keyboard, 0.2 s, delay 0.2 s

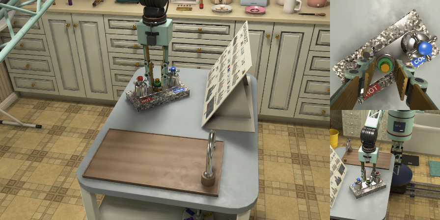R -50 674 1219, 0 100 0, 97 0 -24, 40. Base. Camera 765, -1 56 83, 100 3 0

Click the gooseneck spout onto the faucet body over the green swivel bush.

> r25 s1
